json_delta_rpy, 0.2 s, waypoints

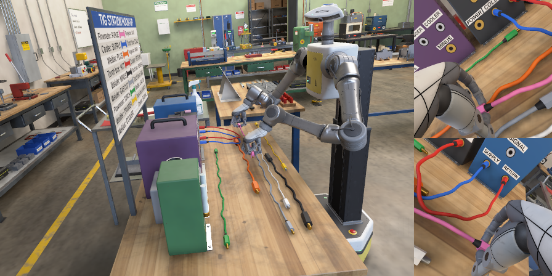R 543 -105 37, 0 0 -100, 100 2 0, 4, tips 17 37 122, 19 66 122, 7 48 68, -11 47 60. L 545 325 36, 0 0 -100, -100 2 0, 4, tips 17 -37 122, 21 -64 122, 7 -48 68, -11 -47 60. Base. Camera 779 1631 650, -1 -93 -36, -99 5 -9

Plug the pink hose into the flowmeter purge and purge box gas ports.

{"right": {"position": {"x": -0.1, "y": 3.5, "z": 26.0}, "rotation": {"roll": 0.7, "pitch": -1.6, "yaw": 4.8}, "grip": 0.00, "thumb": {"thumb_x": 1.9, "thumb_y": 18.6, "thumb_z": -7.1}, "index": {"index_x": 2.8, "index_y": -15.8, "index_z": -7.2}, "middle": {"middle_x": 0.0, "middle_y": 0.2, "middle_z": 0.1}, "ring": {"ring_x": 0.0, "ring_y": -0.6, "ring_z": 0.3}}, "left": {"position": {"x": 0.7, "y": -4.1, "z": 26.7}, "rotation": {"roll": 0.3, "pitch": -1.0, "yaw": -4.9}, "grip": 0.00, "thumb": {"thumb_x": 1.9, "thumb_y": -18.4, "thumb_z": -7.9}, "index": {"index_x": 1.4, "index_y": 16.1, "index_z": -8.2}, "middle": {"middle_x": 0.0, "middle_y": 0.5, "middle_z": 0.4}, "ring": {"ring_x": 0.0, "ring_y": 0.7, "ring_z": 0.3}}, "base": {"forward": 0.1, "left": 0.0, "turn_left": 0.0}}
